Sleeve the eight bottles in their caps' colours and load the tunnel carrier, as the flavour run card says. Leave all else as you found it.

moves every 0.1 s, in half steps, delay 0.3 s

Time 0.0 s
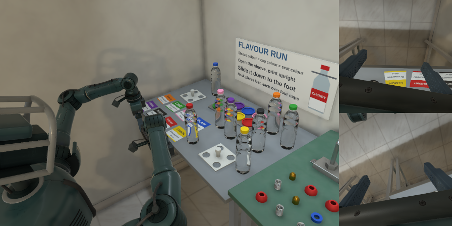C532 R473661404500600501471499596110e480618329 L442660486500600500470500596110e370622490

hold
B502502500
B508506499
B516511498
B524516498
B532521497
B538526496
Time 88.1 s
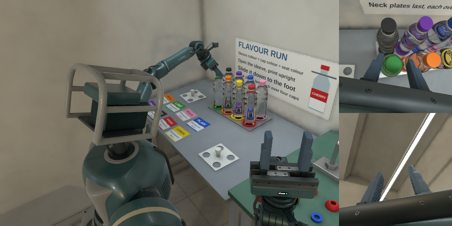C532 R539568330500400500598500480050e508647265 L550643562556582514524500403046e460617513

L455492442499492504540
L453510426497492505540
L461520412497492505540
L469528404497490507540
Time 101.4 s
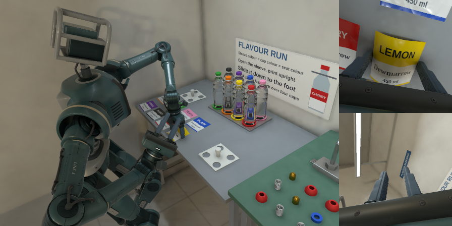C532 R489615420559428536579562496031e417629343 L484698509500600499554499416091e477605574

R501582561490480529500
R499580564490478529500
R497576564492480528500
R496576566492480528500
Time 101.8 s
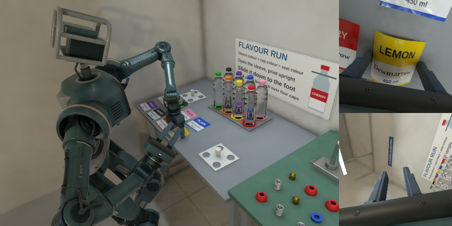C532 R489633434566444550564577503031e421636345 L484698509500600499554499416091e477605574

R494576569492480528500
R493574571492480530500
R493572571490480531500 L502508498
R491572572490478529500 L505508495500496498500
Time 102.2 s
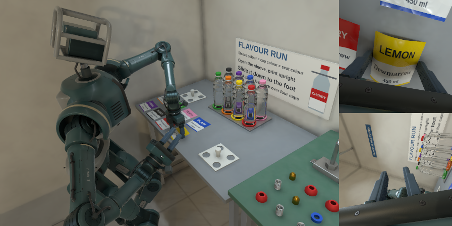C532 R488650448567462563545589506031e425645349 L484698509500600499554499416091e477605574

R491570572492480528500e533536530 L510508490500494498497
R491568573492480528500 L517508484500488500500
R489568574492480528500 L521508481500482500500
R491568563491482526500 L522508481500476498503
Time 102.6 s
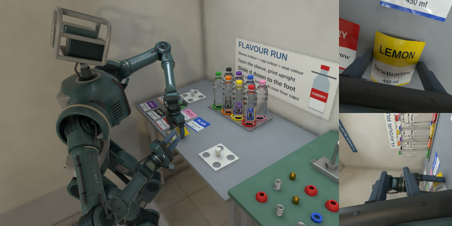C532 R486666464563480575524597505031e431654355 L485698508501600499555499417090e477605573

R494566550492486520500 L522508479500474498500
R497560531496492511500 L520508479500472498500
R499554516499496506500 L518508478500472498500
R501542506 L515508474500472498500
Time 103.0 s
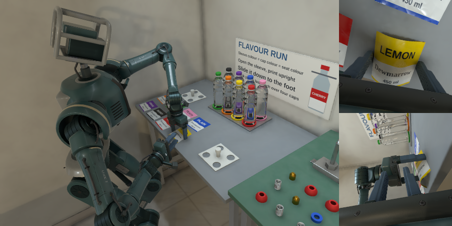C532 R484680479554497584504600501031e437662363 L488698505500600499566499425089e479607570

R502526502 L512508471500474498500
R502514500 L507508464500478498500
L497508456498482498500
L486508452496488501500e514506462
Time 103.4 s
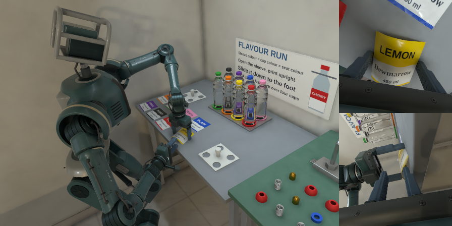C532 R484691483551500586500600500031e438665367 L491698501501600500579499439090e481608565

L479508451496492501500
L473508451
L471508451
L472506455
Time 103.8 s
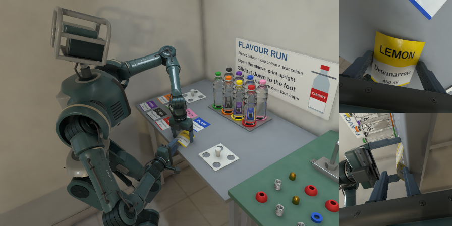C532 R484691483551499586501600501029e438665367 L491698494501600501585499447090e484608558

L476506462
L482506473
L485506479
hold
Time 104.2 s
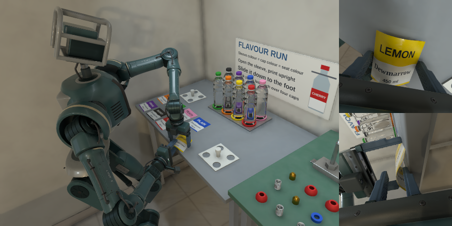C532 R484691483551499586501600501029e438665367 L486698485501600501585499448089e486609551

hold
hold
hold
R507506494497500503494
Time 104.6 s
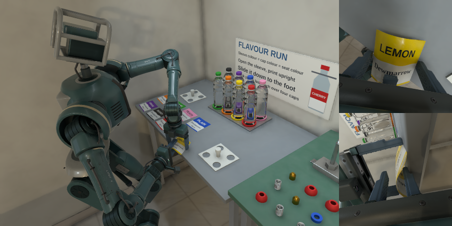C532 R484691483551499586501600501029e438665367 L485698483501600500585499448089e487609549

R512508491497500503478
R513504493
hold
hold
R500500500500500500497
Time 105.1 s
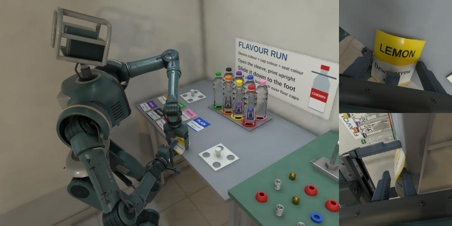C532 R486692482551501586499600499013e439665366 L485698483501600500585499448089e487609549

hold
R500500500500500500505 L495506497498498500521
hold
L495506497
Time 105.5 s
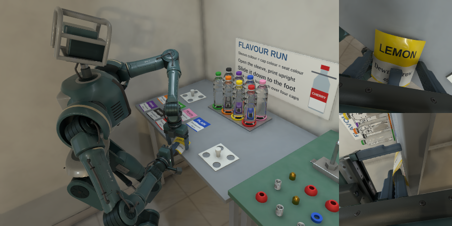C532 R486692482551501586499600499002e439665366 L485698483501600500585499448089e487609549

hold
R500498500 L498502500
R502480500507504496500 L503482503502504500500
R507460503514506491500 L508460509506506501500
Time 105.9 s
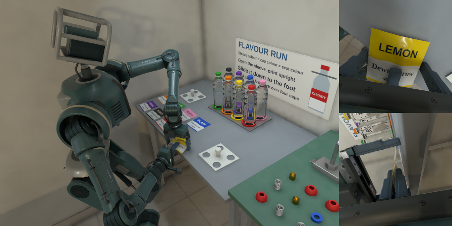C532 R486692482551501586499600499003e439665366 L484698482501600500586499448109e487610549

R510448506516506488500 L510448510508506498500
R511442506518506488500e508500509 L512448508509506496500
R513436505519508486500e511504512 L514444507509508494500
R516434507521510485500e510508516 L516438509509510494500
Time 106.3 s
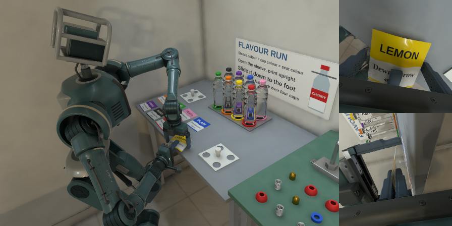C532 R487686482554493584504600506003e439665367 L485693483502600502584500446110e486605550

R516432509521510485500e510514520 L516432509509508494500
R517430511523508483500e511514524 L518428508509508494500
R521428510522510481500e514516528 L519426510509510494500
R521428510522510481500 L521424512509510494500
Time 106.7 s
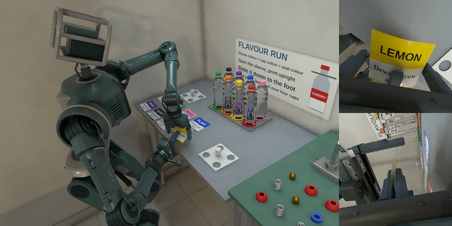C532 R490672483557475578515597520003e441667370 L489679485506599508581500441110e484596550

R521426510524510480500 L522426509509510492500
R523428511524510480500 L522426509509510492500
R523430511524510478500 L523428511510510492500
R523432511524512477500 L523430511510510492500e479458498
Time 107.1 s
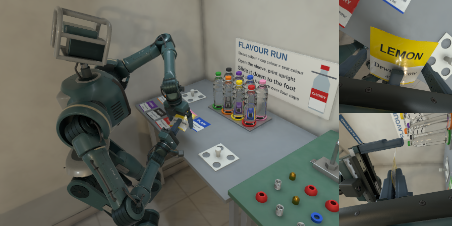C532 R494656486557454568530589535003e444670377 L493663487512598514576500435110e481586551

R523434511522512477500 L525436511510510492500
R523436511522510477500 L525438511508512490500
R523442511522510477500 L525442511508512490500
R523448513521512475500 L523448513508510490500
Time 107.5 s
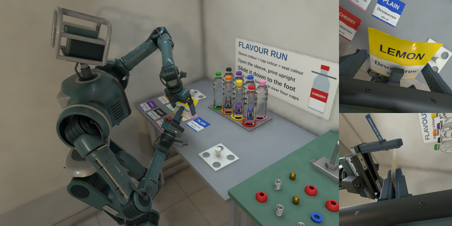C532 R499640488553433553547575547003e450673388 L498647490520596520571500429110e477578551

R525450513521512475500 L523452513508510490500
R523454513519510475500 L525456513508510490500
R521460512520510477500 L525460511508510490500
R523466511518510478500 L523464511508510490500
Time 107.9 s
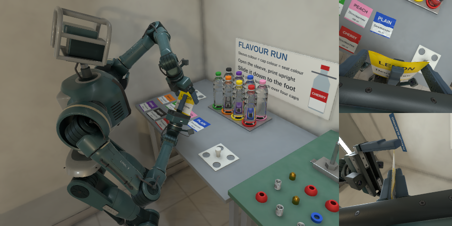C532 R504628491542417536564556553003e458673401 L503635493529593524564500424110e473573552

R521472512515510476500 L521470514506510490500
R521476512515510476500 L521474514506510490500
R519480512516508478500 L521480514507508492500
R519484512514508479500 L521486512507508492500
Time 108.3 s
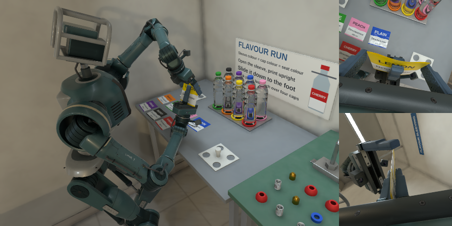C532 R509619494529407521576535554003e464669414 L508626495537589527558500419110e471570553

R519488510512508481500 L521488512504508491500
R517492511510508481507 L519492510504508491500
R515494511511506483500 L519496510505508493500
R512496508509506486500 L516498509503506495500
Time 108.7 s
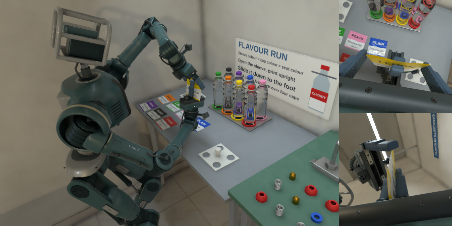C532 R513615496513401509584515552003e469664427 L513622498544585528553500415110e469569555

R507498505504504491500 L510498506
R502500502
hold
hold
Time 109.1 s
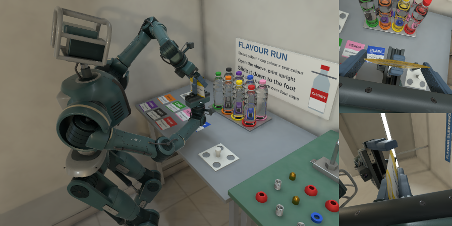C532 R515614498501400501588501548010e471658438 L517621500550582528549500413110e469570557

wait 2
L500502500
hold
L500502500
hold
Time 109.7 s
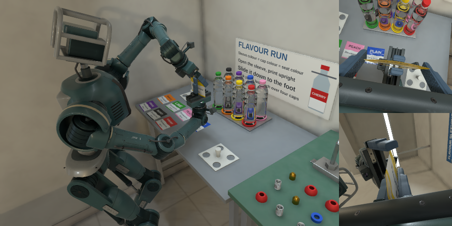C532 R515614498500400501588501548010e471658438 L517621501550582528549500413110e469570557

hold
L502504502500498498500
L505508503500496498500
L507508503500494500500
L507506503502494500500
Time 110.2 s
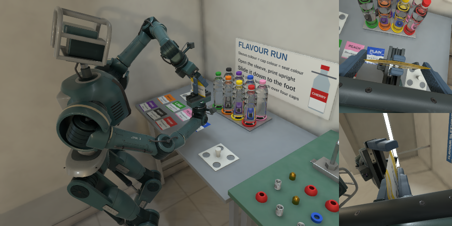C532 R515614498500400501588501548010e471658438 L517621501550582528549500413110e469570557

L504504501502496500500
hold
hold
R500500500502500500514 L500500500500500500492
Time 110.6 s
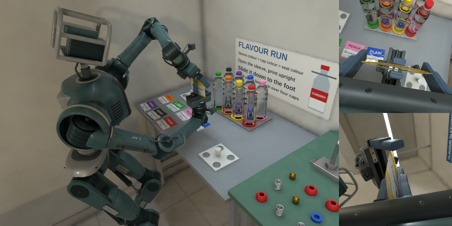C532 R515614498500400501588501548010e471658438 L518623501549582531552500415110e470570556

hold
hold
hold
hold
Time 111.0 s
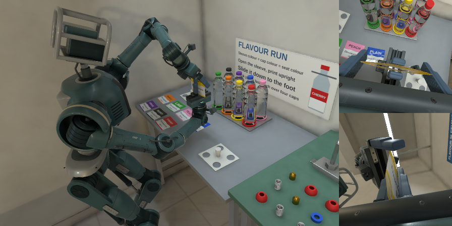C532 R515614498500400500588500548020e470658438 L518623501549582531553500415102e470570556

hold
R500500500500500500527
hold
hold
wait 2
